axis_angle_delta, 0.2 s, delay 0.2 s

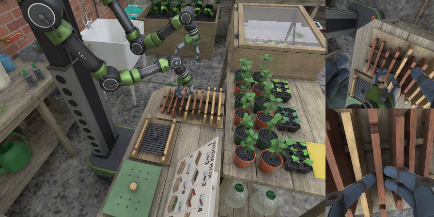R 560 43 88, -6 0 -100, -100 0 6, 14, tips 0 -15 145, 12 15 146, -12 15 146. L 537 186 252, -28 -21 -94, 92 21 -32, 100, tips 0 59 146, 12 -58 147, -12 -58 147. Base. Camera 697 -822 864, -21 67 -71, 97 26 -4

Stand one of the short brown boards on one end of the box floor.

right position: 0.0 0.0 -1.2; gripper: 1.6; thumb: 0.0 -0.1 0.0; index: 0.0 0.1 0.0; middle: 0.0 0.1 0.0
left position: 0.0 0.0 0.0; gripper: 10.0; thumb: 0.0 0.0 0.0; index: 0.0 0.0 0.0; middle: 0.0 0.0 0.0
base: 0.0 0.0 0.0
